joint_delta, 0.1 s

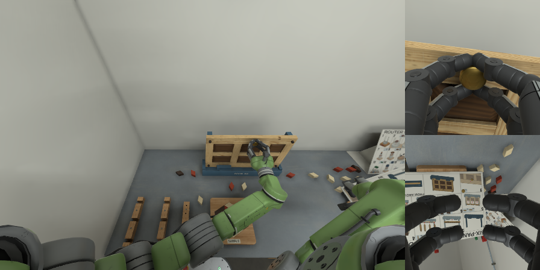R joints 57 -36 75 102 44 -129 -22, 296 -549 343, 30 -53 -79, 95 23 21, 20, tips 18 -18 131, 18 18 130, -18 18 131, -18 -18 130. L joints -62 18 45 23 -72 -73 -149, 574 -266 311, 100 -1 0, -1 -99 10, 0, tips 20 6 145, 18 -7 145, -18 -6 145, -18 8 145. Torso joints 848. Base. Head 0 45. Camera 113 -3 837, 71 0 -71, 0 -100 0

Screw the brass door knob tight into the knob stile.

R500500500500500500500499t500500500i500500500m500500500r500500500 L500500525462495499358501t499492496i500513493m500514494r500486493 B500500500
